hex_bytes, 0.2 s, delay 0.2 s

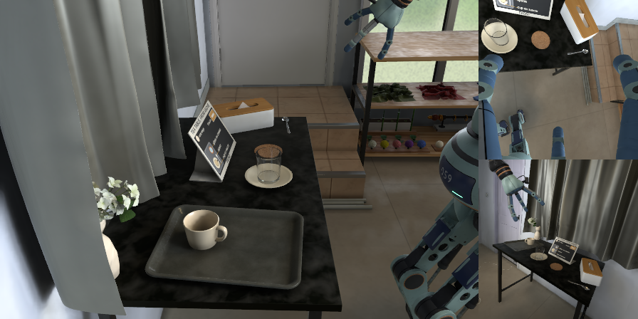R 342 323 1272, -50 79 36, 58 0 81, 142, tips 0 -82 147, 71 41 147, -71 41 147. Base. Camera 725, -2 49 87, 100 3 0

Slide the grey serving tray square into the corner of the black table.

80080080080080080000080080080080080080080080080082680E7F8
